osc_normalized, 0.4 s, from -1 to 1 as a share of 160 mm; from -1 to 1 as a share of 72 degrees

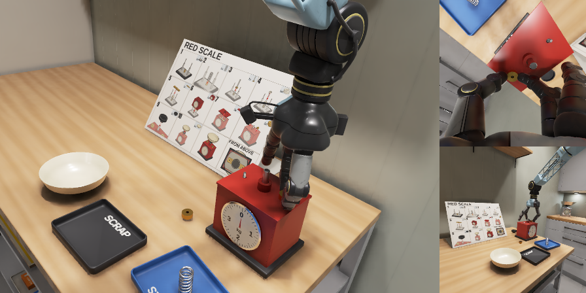R 603 -515 155, -1 1 -100, 96 28 0, 19, tips 0 -23 175, 30 103 173, 0 20 177, -30 103 172. Camera 72 -541 514, 84 25 -49, 34 -94 9

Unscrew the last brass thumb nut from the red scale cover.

[0.000, 0.001, 0.000, -0.001, 0.000, -0.069, 0.71, 0.000, -0.055, 0.015, 0.000, 0.020, -0.011, 0.000, 0.075, 0.018, 0.000, 0.023, -0.015]
